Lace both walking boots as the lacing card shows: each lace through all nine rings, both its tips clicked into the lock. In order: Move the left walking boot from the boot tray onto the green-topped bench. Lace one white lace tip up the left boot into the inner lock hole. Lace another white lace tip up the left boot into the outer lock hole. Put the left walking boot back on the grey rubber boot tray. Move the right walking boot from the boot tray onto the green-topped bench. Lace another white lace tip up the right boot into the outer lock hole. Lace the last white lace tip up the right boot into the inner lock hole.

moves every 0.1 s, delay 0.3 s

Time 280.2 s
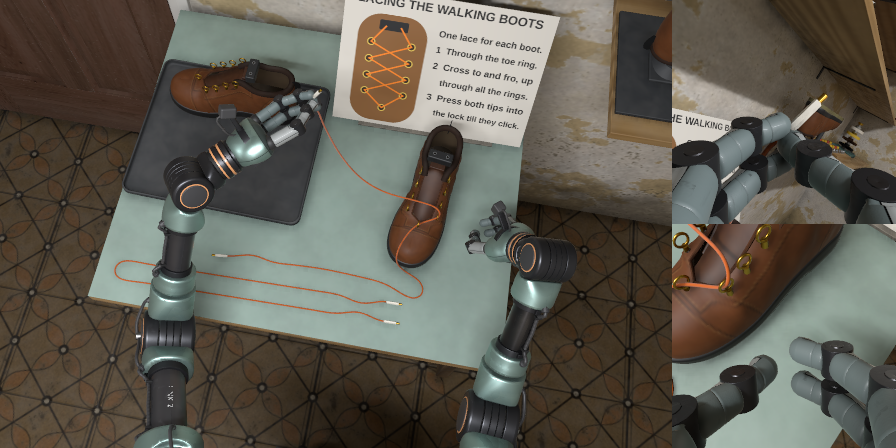C568 R573813369478582552588494546007t500487645i512512646m488512646e566816281 L491753402586482548536454418000t500505646i512496648m488500647e420820320

R487497513495503502500 L525552500497510514500
R481496519493505503500 L531550500496511516500
R475496521491506503500 L533547499495511516500t500494497i500507497m500504498
R470495521490507503500 L534547499496512517500t500493497i500508497
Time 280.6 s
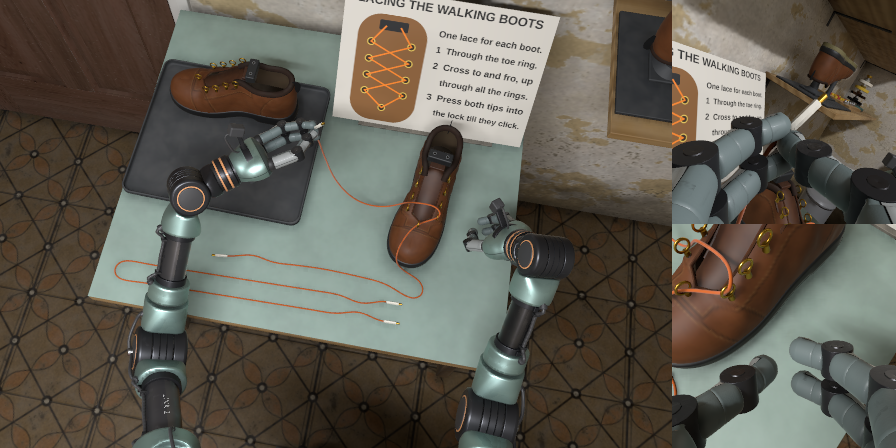C568 R571813372477584550589497545007t500487645i512512646m488512646e564812284 L494778402593497538533459415000t500505646i512496648m488500647e423825317

R467496517489506501500 L532542498498512516500t500492496i500508496m500505497
R465496513489506500500 L531538497500513515500i500509496
R469497508490506499500 L528532496503513514500t500491496m500506497
R475497504493505498500 L526526496505512513500
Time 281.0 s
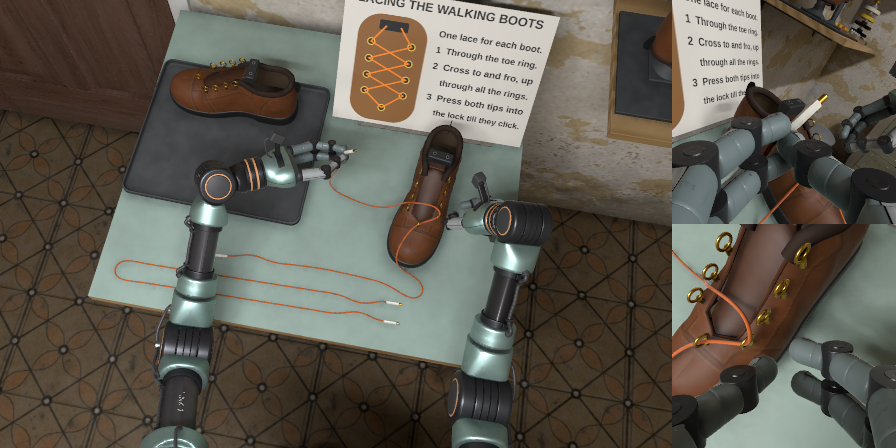C568 R560812381477589540593507537007t500487645i512512646m488512646e558798291 L508799402596520522528463412000t500504646i512496648m488500647e437823320

R485498501496503498500 L526524496505512513500
R493498499498501499500 L526524496505513513500
L524523497504511511500
R500499498 L519521498503508508500
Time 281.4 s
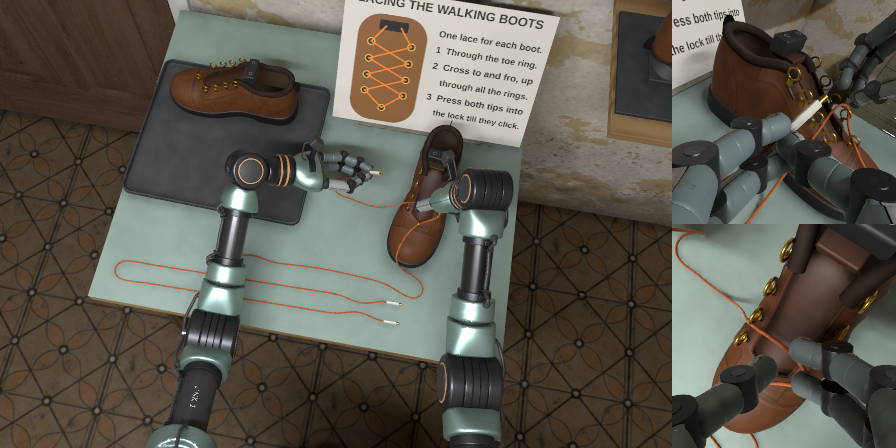C568 R549811385481593530595510529007t500487645i512512646m488512646e553787293 L518812400593535508519471406000t500504646i512496648m488500647e445819323

L513516499502504505500t500492496m500505497
L508510500t500495497i500507497m500503498
L504504500t500495498i500506498m500503499
hold
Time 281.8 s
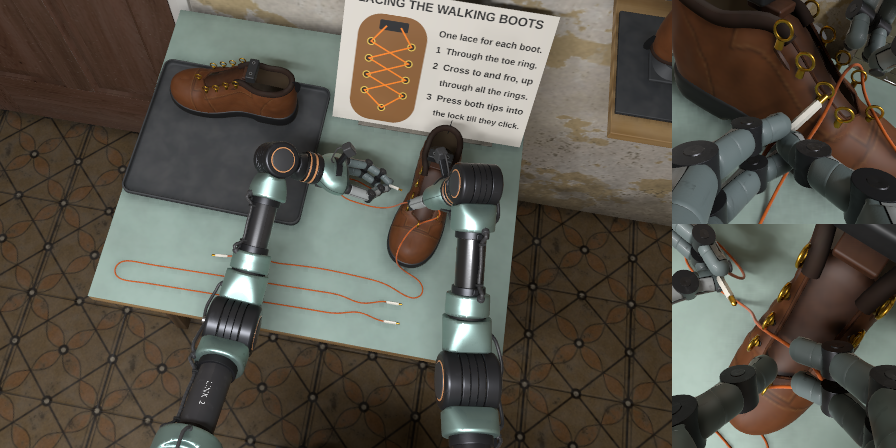C568 R547811385482594528595510528007t500487645i512512646m488512646e552784294 L528823398587549495506479402000t500504646i512496648m488500647e456810326

hold
hold
Li500506497
hold
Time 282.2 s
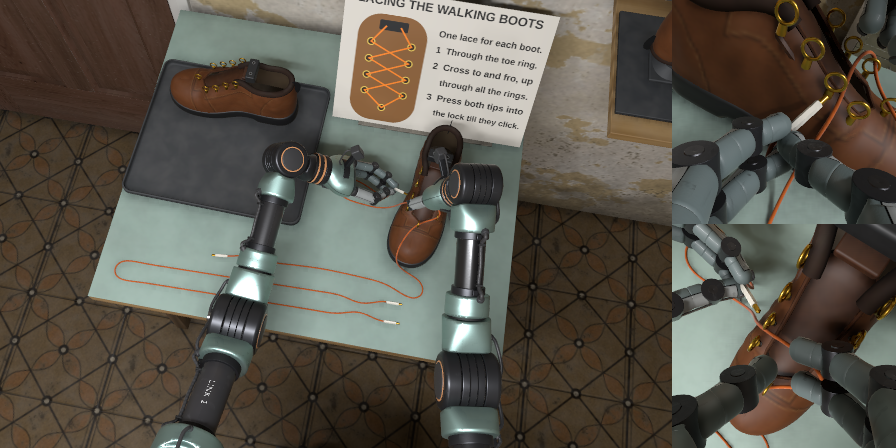C568 R547811385482594528595510528007t500487645i512512646m488512646e552784294 L530825399586550495506480402000t500505646i512496648m488500647e457809326

hold
R501499498
hold
hold
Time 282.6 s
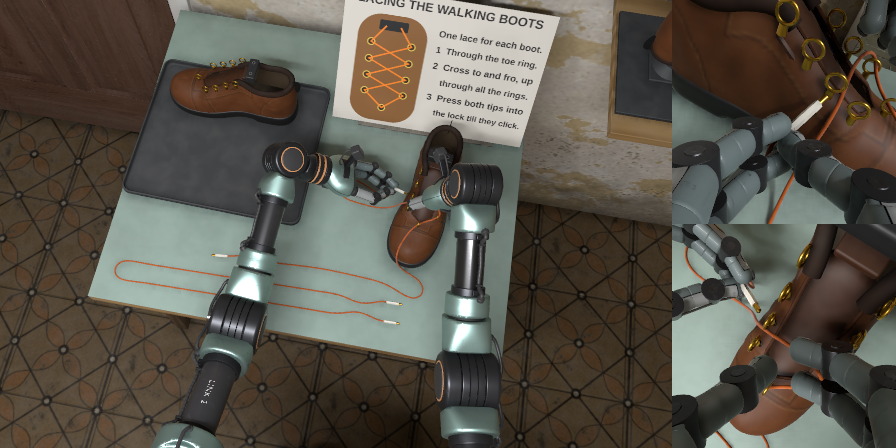C568 R547811385482594528595510528007t500487645i512512646m488512646e552784294 L530825399586550496507480402000t500504646i512496648m488500647e457809326

hold
hold
L501499499
hold
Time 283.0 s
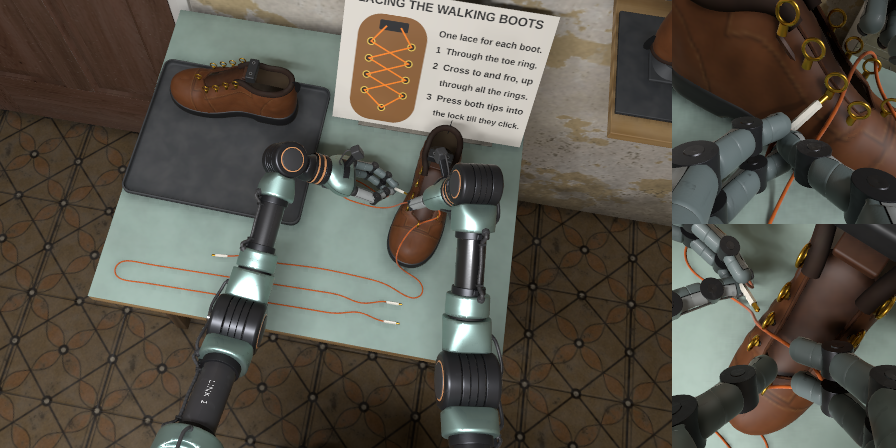C568 R547811385482594528595510528007t500487645i512512646m488512646e552784294 L530825399586550496507480402000t500504646i512496648m488500647e457809326

hold
hold
hold
hold
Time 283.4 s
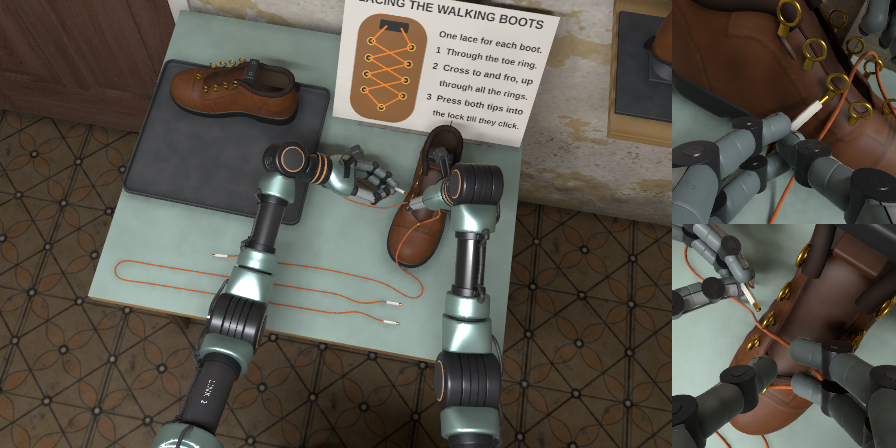C568 R548811385482594528595510528007t500487645i512512646m488512646e552784294 L530825399586550496507480402000t500504646i512496648m488500647e457809326

L500499497
hold
hold
hold
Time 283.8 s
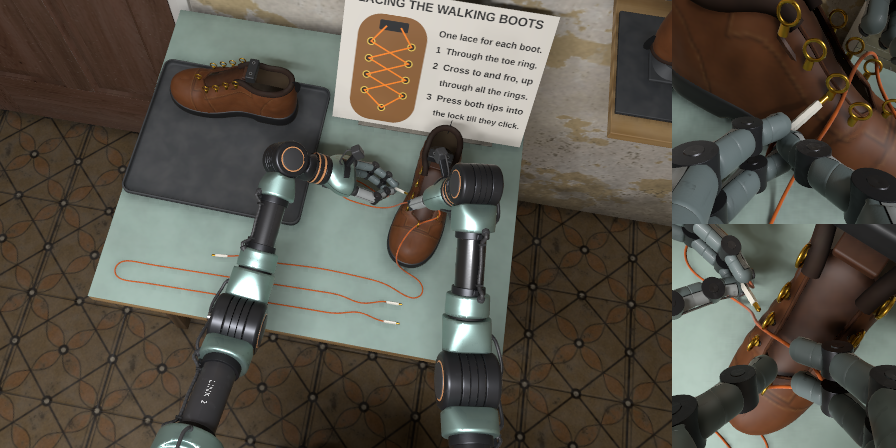C568 R547811385482594528595510528007t500487645i512512646m488512646e552784294 L530825399586550496507480402000t500504646i512496648m488500647e457809326

R498501499501502499500 L501498499500501501500
R496504499502505498500 L502497499499501502500
R495505500503506497500 L503496498499501502500
R496504500503505497500 L504496497498501502500
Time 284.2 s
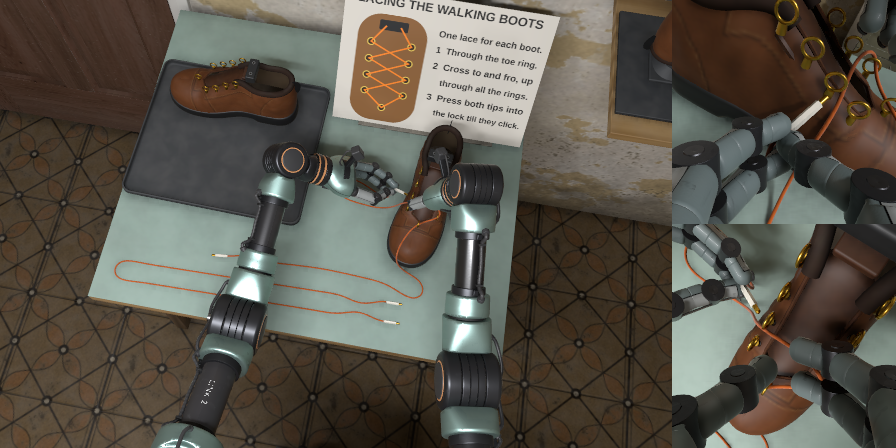C568 R547811385482594528595510528007t500487645i512512646m488512646e552784294 L530825399586550496507480402000t500504646i512496648m488500647e457810326

R498501500502503498500 L506495496
R499500499 L507495494
L508495492
R500500499 L508494492
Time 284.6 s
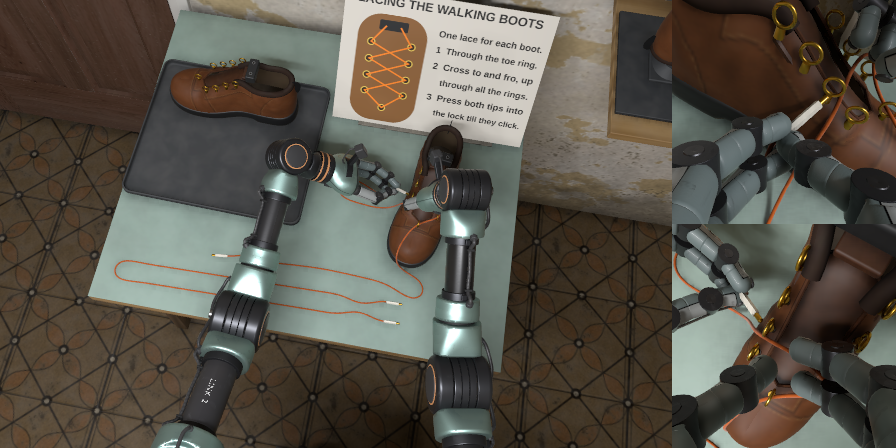C568 R546813386488594533598505521007t500487645i512512646m488512646e549790293 L532824398585552493506478403000t500504646i512496648m488500647e459806327

R499503500 L508494493
R498506501 L507494493
R498507502 L506495493
R498506502 L505496495
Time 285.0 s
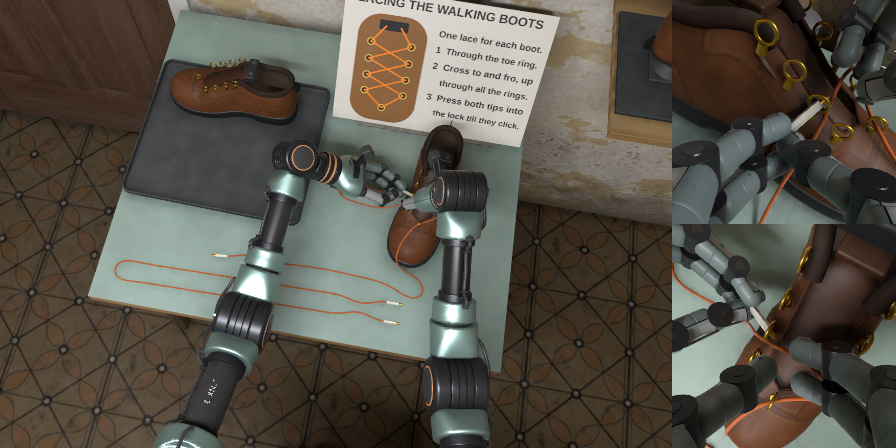C568 R546814386488594533598505521007t500487645i512512646m488512646e548789293 L535823396585553493506478403000t500504646i512496648m488500647e460808326

R499503501
R499501499 L501498498
R500500498
hold
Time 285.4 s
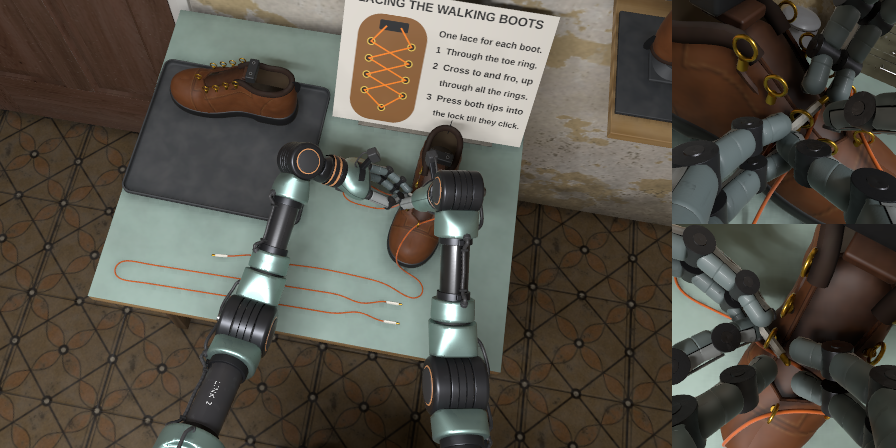C568 R545817388488594533598505521007t500487645i512512646m488512646e548789293 L537821394585553493506478403000t500504646i512496648m488499647e461809325

hold
hold
hold
hold
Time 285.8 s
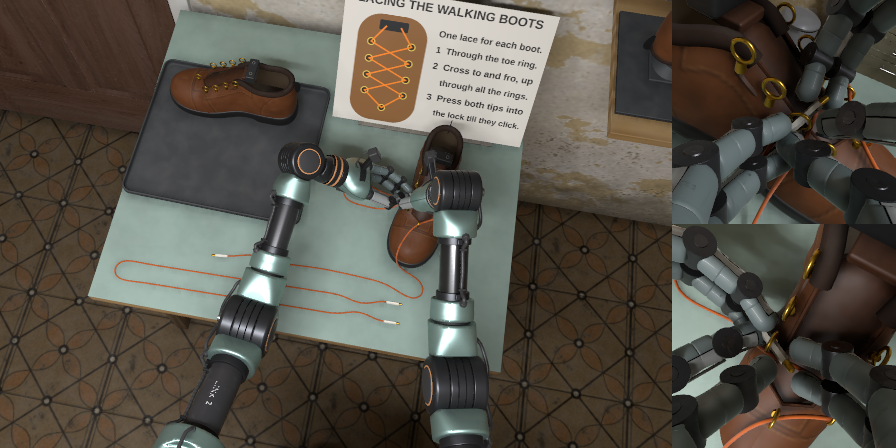C568 R545817388488594533598505521007t500487645i512512646m488512646e548789293 L537821394585553493506478403000t500504646i512496648m488499647e461809325

hold
hold
R501498498501499500500
Rt500504500i500496500m500496500
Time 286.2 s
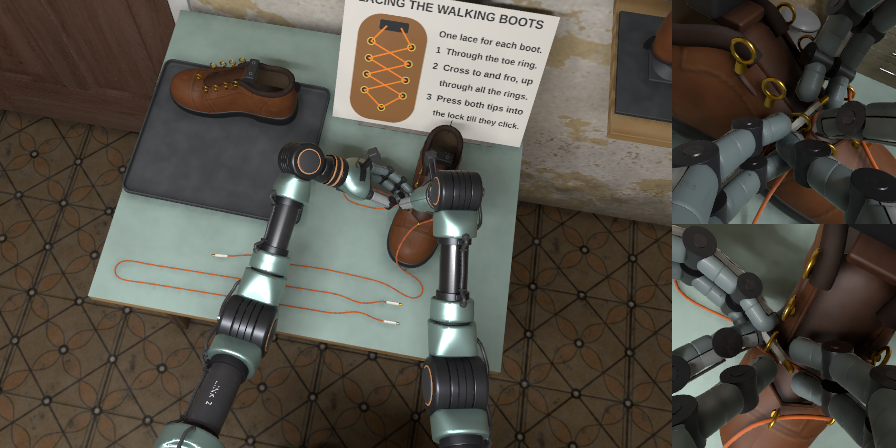C568 R545817388488594533598505521007t500487645i512512646m488512646e548789293 L537821394585553493506478403000t500504646i512496648m488499647e461809325

Rt500505500
Rt500505500i500495500m500495500
Rt500505500i500495500m500495500
Rt500500499i500500499m500495500
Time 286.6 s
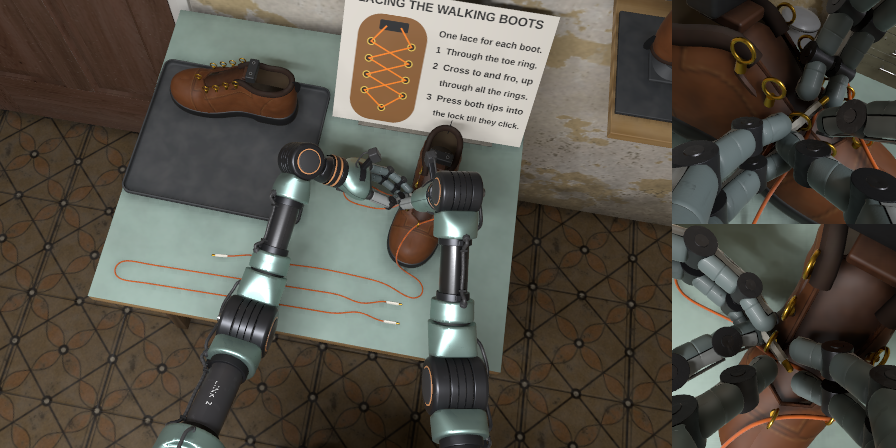C568 R545817388488593534598505522004t500489646i512510646m488510647e548790293 L537821394585553493506478403000t500504646i512496648m488499647e461809325

Rt500499499i500500499m500495500
Rm500495500
Rt500505499i500496499m500499499
Rt500508498i500494499m500498498
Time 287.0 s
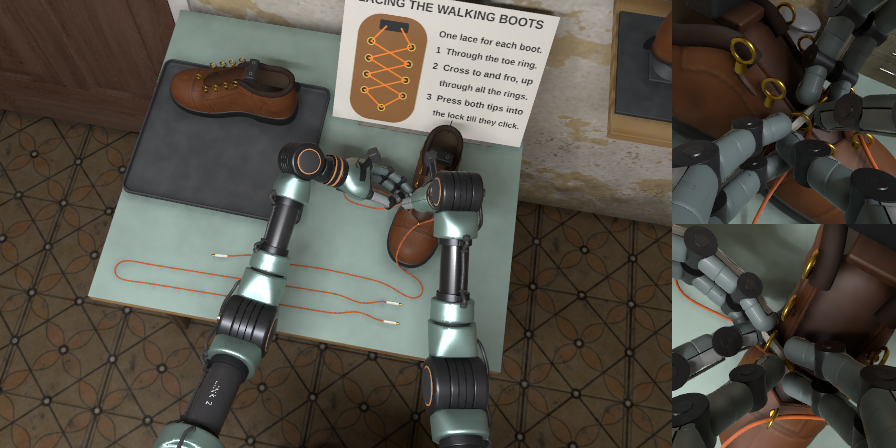C568 R545817388488593534598505521000t500492646i512508647m488505647e548790293 L537821394585553493506478403000t500504646i512496648m488499647e461809325

Rt500510497i500493498m500497498
Rt500508497i500493497m500497498
R500499498i500492497m500496498
Rt500505498i500493498m500498499
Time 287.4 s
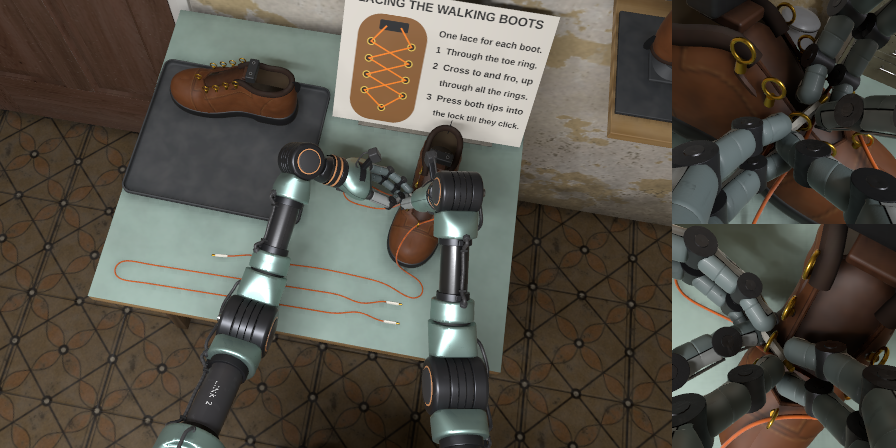C568 R545817388488593534598505521000t500492645i512508647m488503646e548790293 L537821394585553493506478403000t500504646i512496648m488499647e461809325

Rt500503499i500495498m500499500
hold
Rm500499500
Lt500498498i500503498m500501499
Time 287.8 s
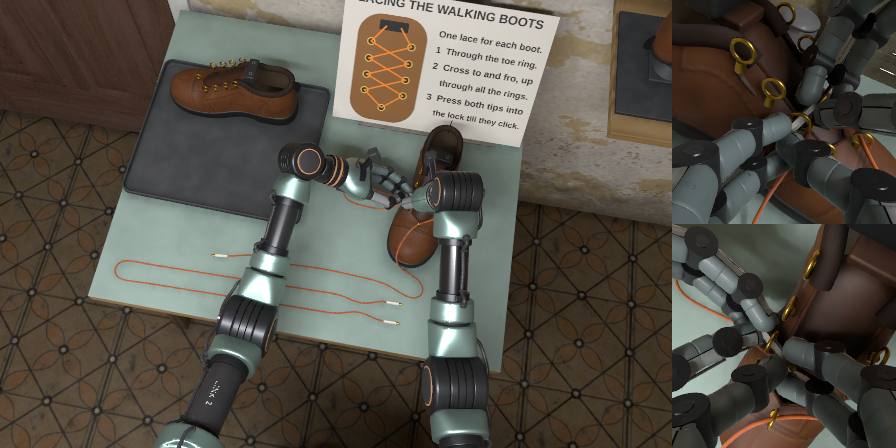C568 R545817388488593534598505521000t500493646i512508647m488502646e548790293 L537821394585553493506478403000t500504646i512496648m488499647e461809325

Lt500503499i500498498m500495499
Lt500507500i500494499m500491500
Lt500507500i500494499
Lt500508501i500494500
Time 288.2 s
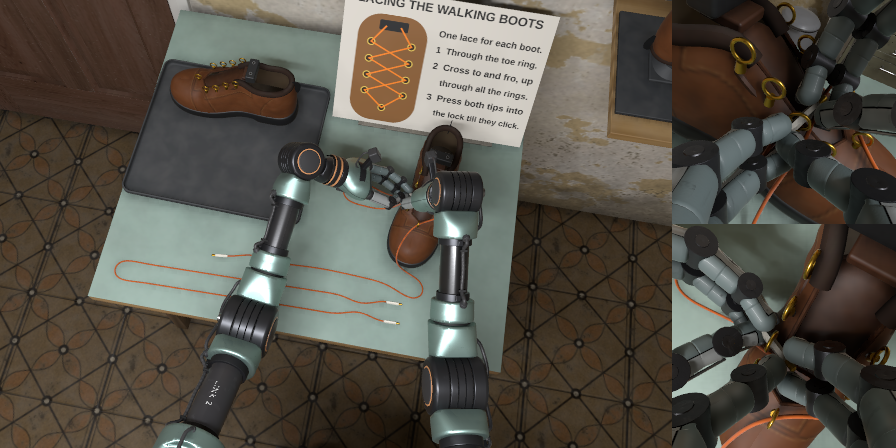C568 R545817388488593534598505521000t500493646i512508647m488503646e548790293 L537821394585553493506478403000t500504646i512496647m488499647e461809325

Li500496500m500497500
Lt500504501i500499501
Lt500501500
R502498497 L498498499t500499500i500501500
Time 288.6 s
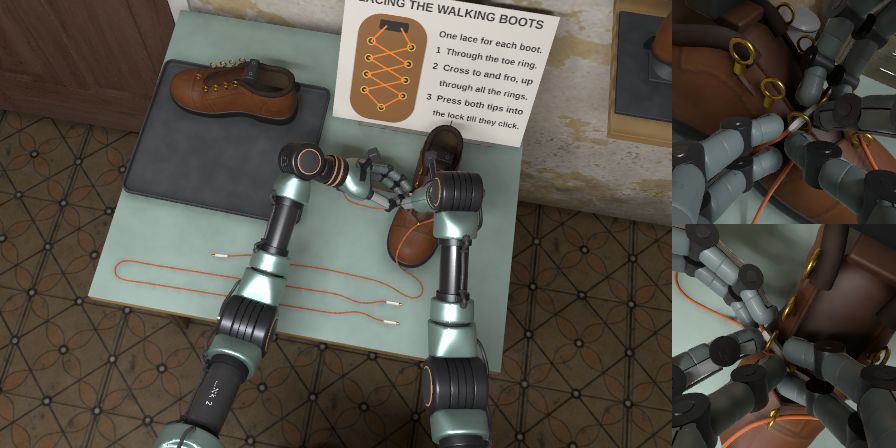C568 R545817388488593534598505521000t500493646i512508647m488503646e548790293 L537821394585553493506478403002t500510645i512491646m488491647e461809325

R504497496 L494497499t500498500
R506496493 L488494500
R508495492 L485493501t500504500i500496500m500495500
R507495492 L485493501t500513500i500487500m500487500
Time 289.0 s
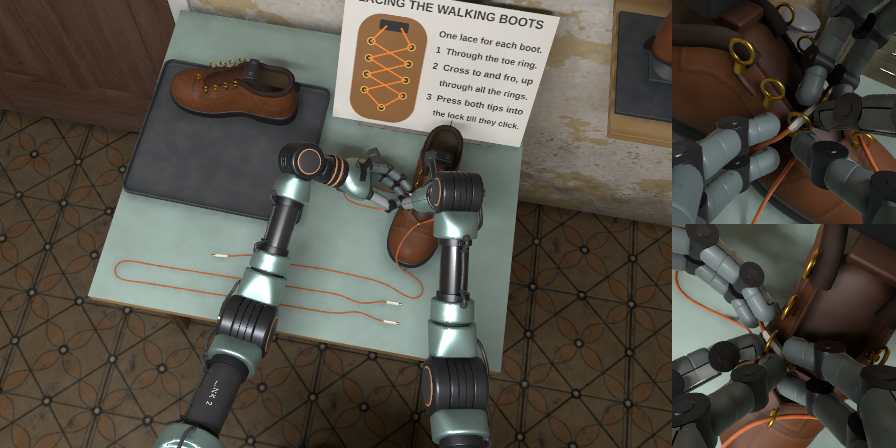C568 R545817388488593534598505521000t500493646i512508647m488503646e548790293 L537821394585553493505478403006t500513646i512489647m488490647e461809325

R506495494 L489494501t500515500i500485500m500485500
R503496495 L494496500i500488500
hold
hold
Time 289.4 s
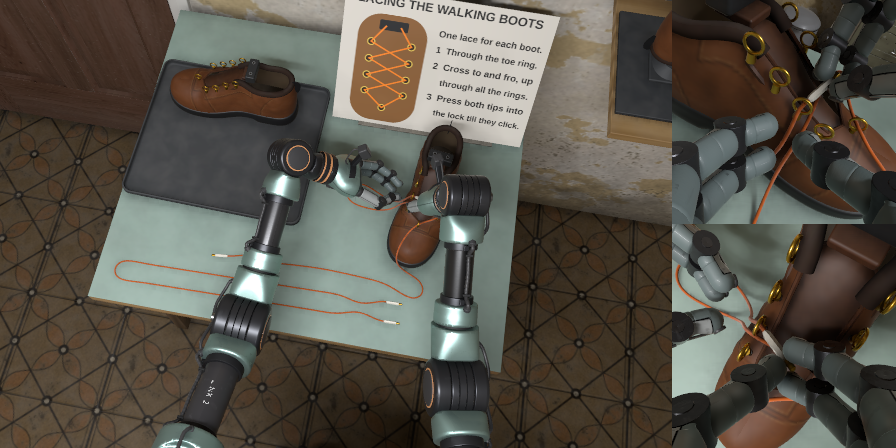C568 R548815385488593534598505521000t500493646i512508647m488503646e549793292 L531819395585553493506478403019t500519646i512483647m488483647e458809326

hold
hold
R501497498 L501496498503501501500
R503495497 L502493497506502502500
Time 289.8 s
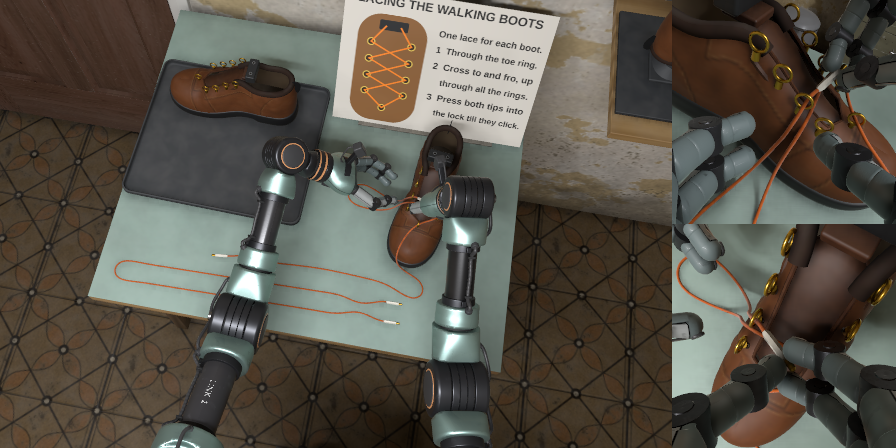C568 R548815384488593534598505521000t500493646i512508647m488503646e549793292 L530818396585552493506478403036t500527646i512474647m488475647e457809326

R505492495501499501500 L505489495511503504500
R507491494502499503500 L508485494516504506500
R508491495505499508500 L510483494519505506500
R509491497509498514500 L510481494521506506500
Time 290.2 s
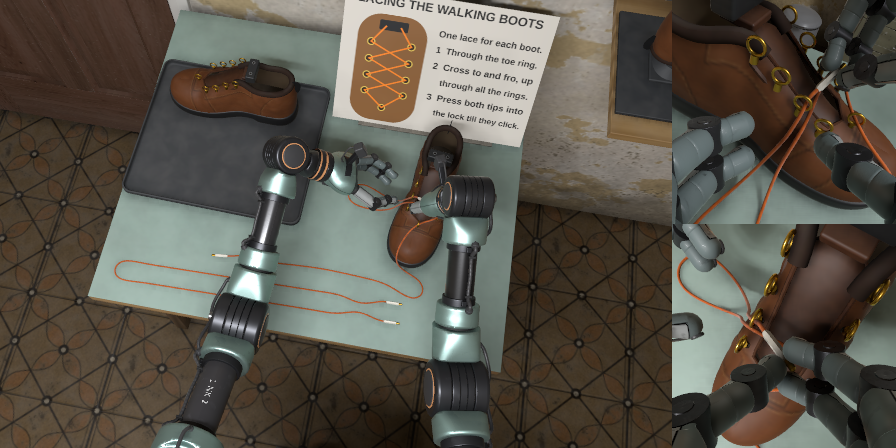C568 R549814384488593534598505522000t500493646i512508647m488503646e550793292 L530817395584554494504483401036t500527646i512474647m488474647e458809326

R508494498514497519500 L510482494520506507500
R507497499516497522500t500504498m500499499 L510482494520506507500
R505500500515497522500 L511485494518505506500
R504500500512497518500t500505498m500498499 L511490495514504504500
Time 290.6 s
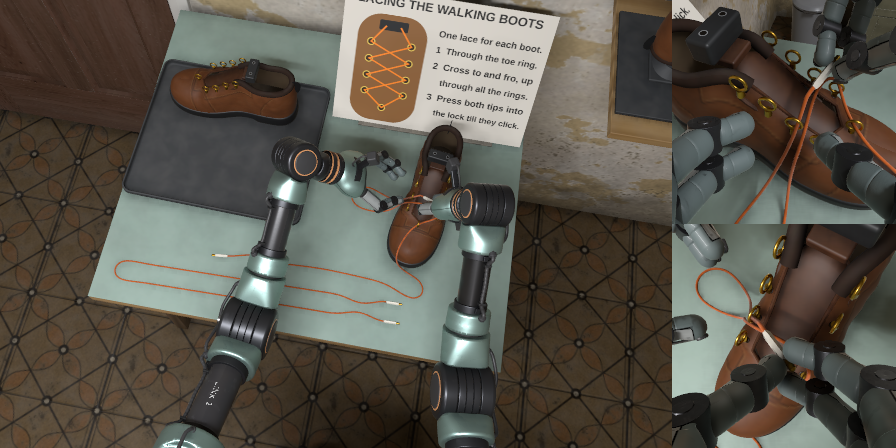C568 R552810383475587542596516525000t500493646i512508647m488503646e555802290 L534810393580560504497511401036t500527646i512474647m488474647e463810323

R502500500508498511500i500494498 L512497496508502503500
R500499499504499505500 L513503497504501501500
Rt500503498i500495498m500499499 L513506497
L512507497
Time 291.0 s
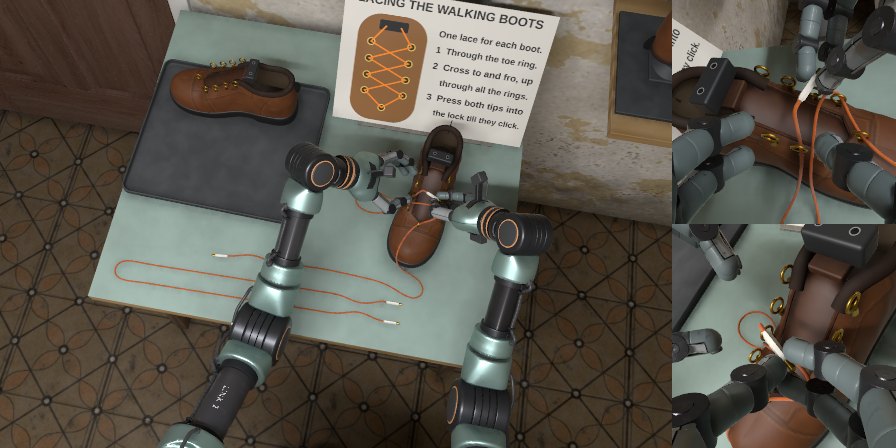C568 R553810384452567557588534534000t500493646i512508647m488503646e562812284 L538806392576564514489534406036t500527646i512474647m488474647e468811321

R500499499 L510505497
L506503498
hold
hold
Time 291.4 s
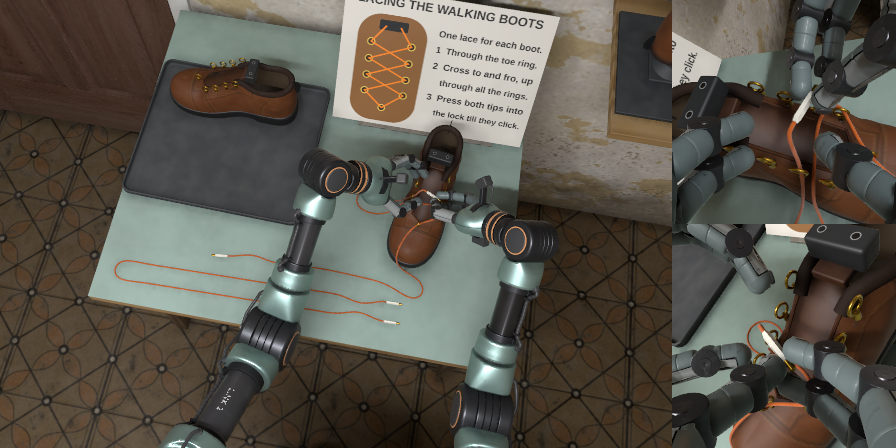C568 R553810384450564558587535535000t500493645i512508647m488503646e563813284 L543808391576564515488535407036t500527646i512474647m488474647e471811319

L500498499
hold
hold
hold
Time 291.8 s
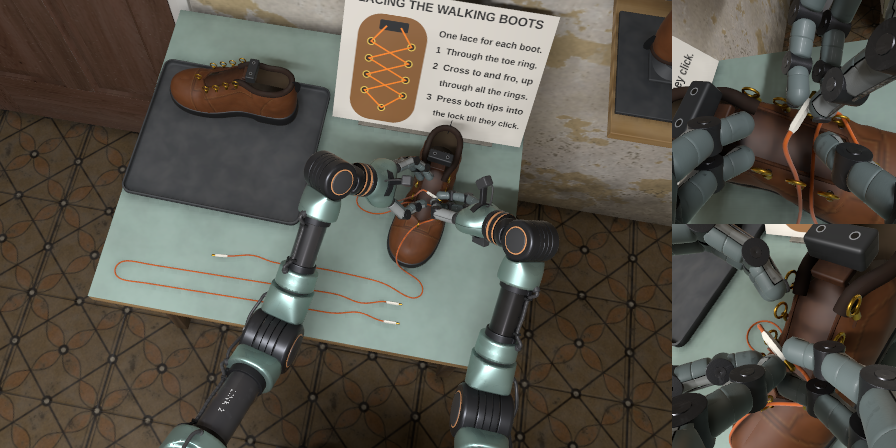C568 R553810384450564558587535535000t500493645i512508647m488503646e563813284 L544809391576564515489535407036t500527646i512474647m488474647e472812319

hold
R499498500
hold
hold
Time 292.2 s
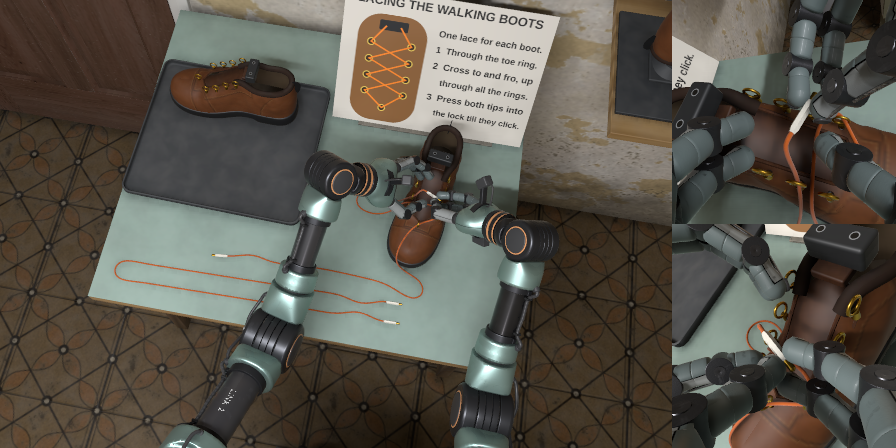C568 R553810384450564558587535535000t500493645i512508647m488503646e563813284 L545809391576564515489535407036t500527646i512474647m488474647e472811319

hold
Lt500491500i500509500m500509500
L499499499499499500500t500497500i500502500m500502500
L498499499498498500500t500494498i500505499m500504499
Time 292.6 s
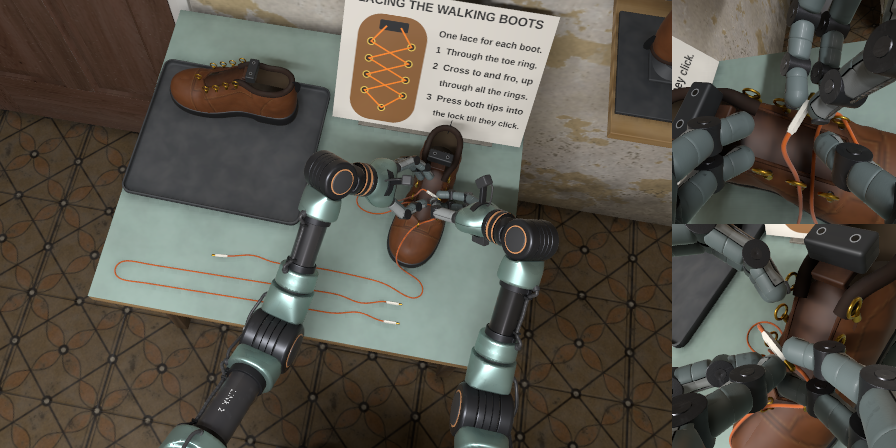C568 R553810384450564558587535535000t500493645i512508647m488503646e563812284 L545809391576564515489535407036t500527646i512474647m488474647e472811319

L498499499498497500500t500494500i500505500m500505500
Lt500495500m500505500
L500499498499499500500i500504500m500504500
Lt500495500i500505500m500505500
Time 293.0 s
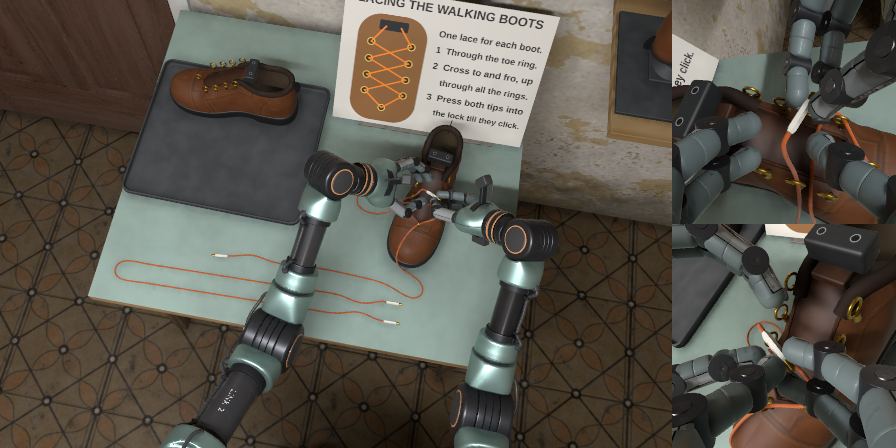C568 R553810384450564558587535535000t500493645i512508647m488503646e563812284 L544809391575564515490533406025t500521645i512479646m488479646e472812319

Li500505500m500505500
Lt500495500i500505500m500505500
Lt500495500i500505500m500505500
Lt500495500i500505500m500505500
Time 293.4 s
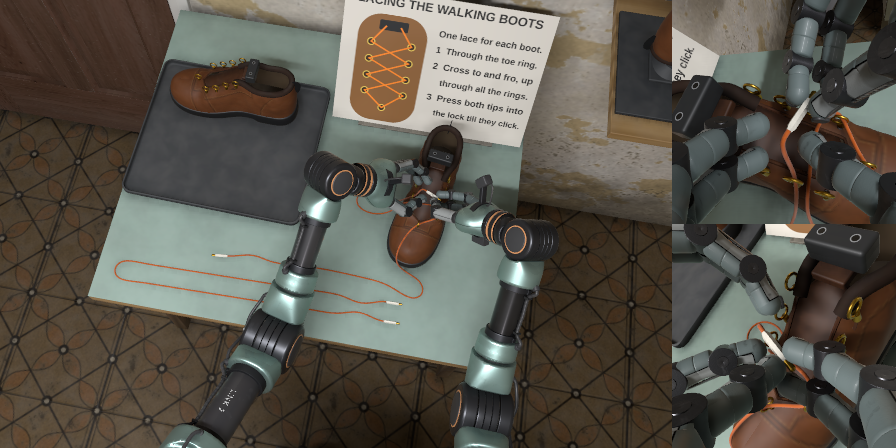C568 R553810384450564558587535535000t500493645i512508647m488503646e563812284 L544809390575564515492532406014t500515645i512485647m488485647e472812319

Lt500495500i500505500m500505500
L499499499t500495500i500505500m500505500
Rt500503499i500496498 Lt500495500i500505500m500505500
Rt500501500i500499500 Lt500495500i500506500m500505500
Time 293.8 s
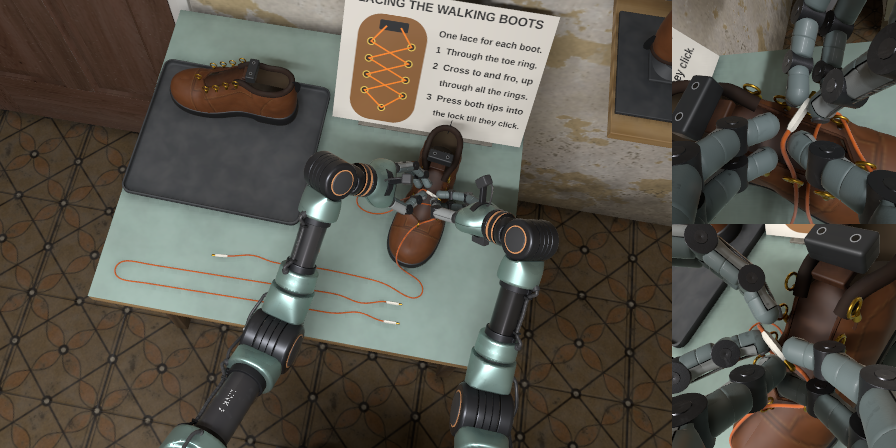C568 R553810384450564558587535535000t500493645i512508647m488503646e563812284 L544809390575564515492532406003t500510645i512490647m488490647e472812319

Rt500499500i500501500m500501500 Lt500494499i500507499m500506499
Rt500498500i500502500m500503500 L500499499t500496498i500504498m500503498
Rt500497500i500503500m500504500 Lt500492496i500507497m500506497
Rt500495500i500505500m500505500 Lt500493497i500506497m500506498
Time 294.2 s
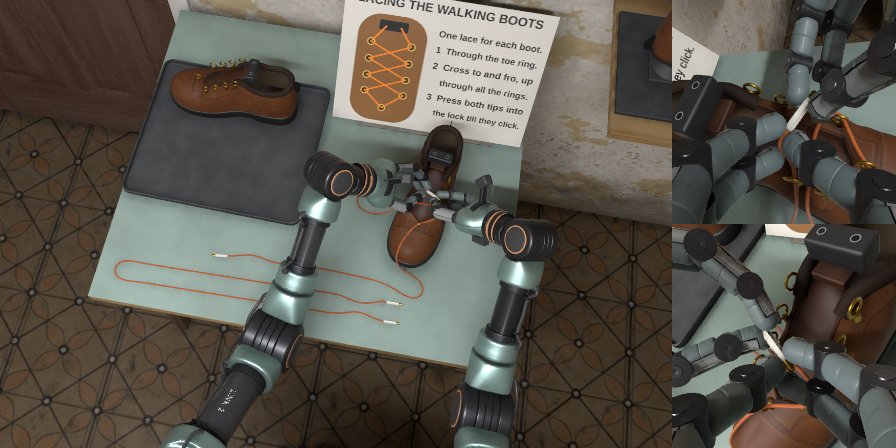C568 R553810384450564558587535535000t500492646i512508647m488503646e563812284 L544809391575564515492532406000t500507647i512494648m488494648e472812319

Ri500503500m500507501
hold
hold
hold
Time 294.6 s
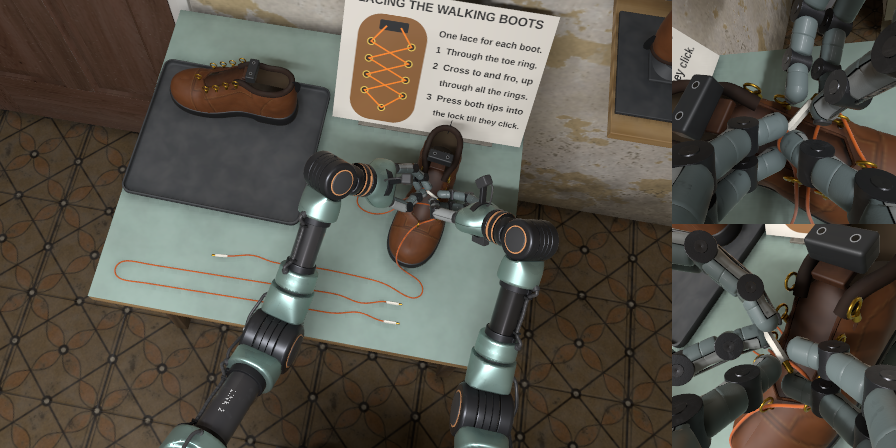C568 R553810384450564558587535535004t500488646i512512647m488507646e563812284 L544809391575564515492532406000t500506646i512494648m488495647e472812319

Rm500501500
R502499497m500501500
R504498495 L500499499500499500500
R509498494502498500500 L499498498498495502500
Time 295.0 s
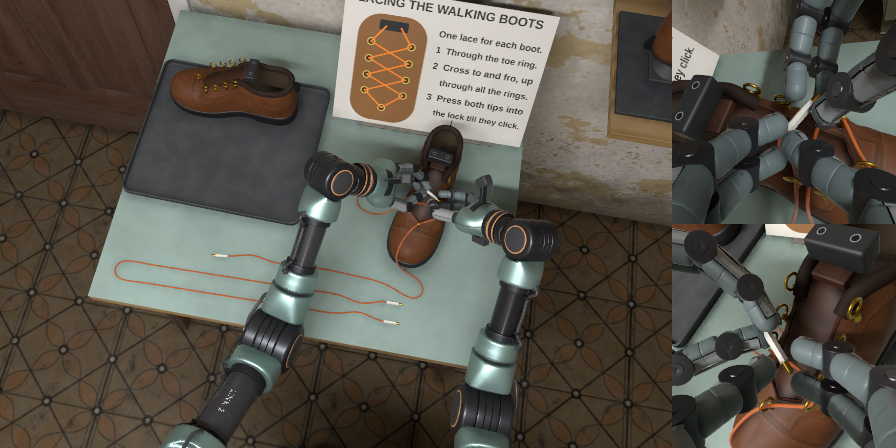C568 R553810384450564558587535535008t500486646i512512647m488511646e563812284 L544809391575564515492532406000t500506647i512494648m488495648e472812319

R512500495504494500500 L499497498495490505500
R516507501509487499500 L499496498492484508500
R518512507514481499500 L500496498489479510500
R523515511519479499500 L500496497488476511500
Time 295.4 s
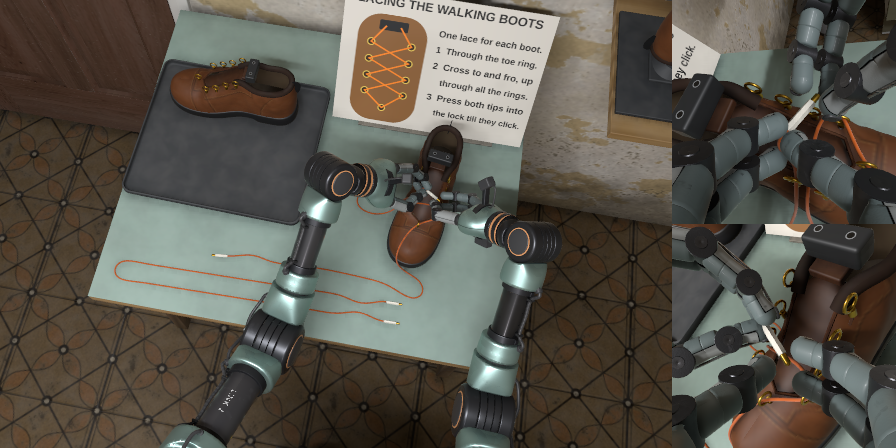C568 R554809383450564558586535536009t500486646i512512647m488512646e564813283 L544809391574565517494531405000t500506647i512494648m488495648e472812318

R525513512522480500500 L499495497488475512500
R521510509519486501500 L498495497487474512500
R514505505513492501500 L499495498488475512500t500493497
R505501502506496500500 L500499500491479511500
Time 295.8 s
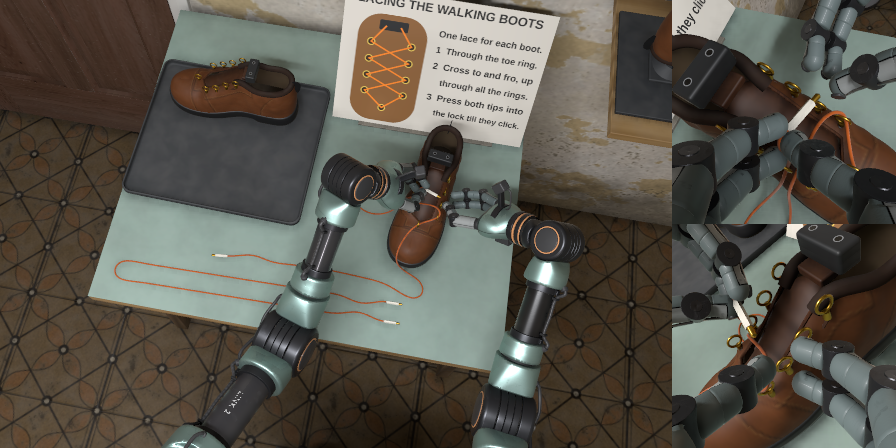C568 R563814385436553555573522565009t500486646i512512647m488512646e576808282 L543808390556579526521517404000t500506647i512494648m488495648e481805316

R501499500 L501503501494482509500
L503507503498488506500
L505509503502494503500
L504508503
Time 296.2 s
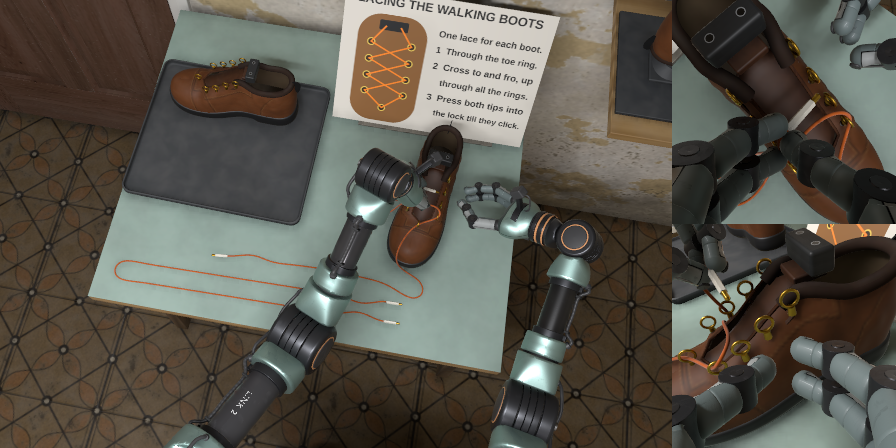C568 R569816388429544555565511575009t500486646i512512647m488512646e579804283 L543808390532590528550510414000t500506647i512494648m488495648e487795316

L503506501
L501501500501500500500
hold
hold
